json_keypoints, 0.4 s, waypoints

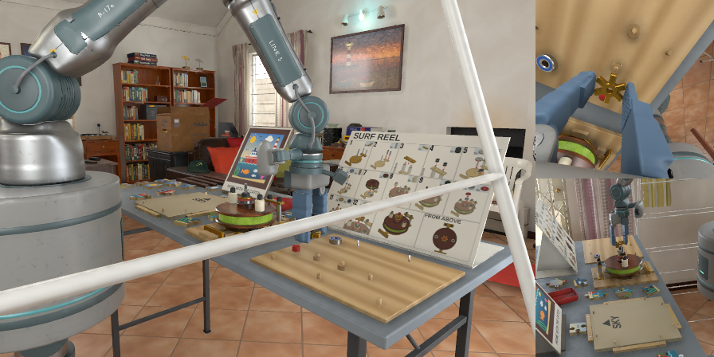R 465 -297 862, -1 0 -100, -97 -26 1, 45. Base. Camera -56 -884 1111, 58 80 -16, 81 -59 1
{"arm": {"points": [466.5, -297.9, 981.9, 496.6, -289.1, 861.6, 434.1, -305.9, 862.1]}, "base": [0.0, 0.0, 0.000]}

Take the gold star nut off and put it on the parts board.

{"arm": {"points": [472.1, -317.6, 955.3, 497.6, -310.0, 835.1, 444.5, -324.2, 835.6]}, "base": [0.1, 0.2, 0.000]}
